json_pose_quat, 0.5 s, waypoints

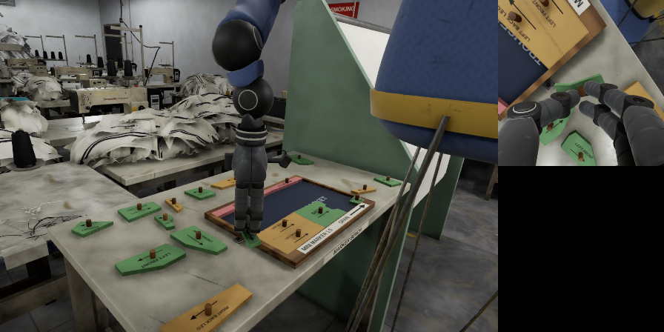R 414 51 92, 0 0 -100, -69 72 0, 1, tips 0 -12 177, 15 13 179, -15 8 177. Base. Camera 47 505 427, 59 -73 -33, -76 -64 5
{"arm": {"position": [0.414, 0.051, 0.092], "rotation": [0.000, -0.371, 0.929, 0.000], "gripper": 0.001, "thumb": [0.000, -0.012, 0.177], "index": [0.015, 0.013, 0.179], "middle": [-0.015, 0.008, 0.177]}, "base": [0.000, 0.000, 0.000]}

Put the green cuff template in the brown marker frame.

{"arm": {"position": [0.391, -0.064, 0.092], "rotation": [0.001, -0.629, 0.777, 0.001], "gripper": 0.000, "thumb": [0.000, -0.009, 0.175], "index": [0.015, 0.007, 0.177]}}
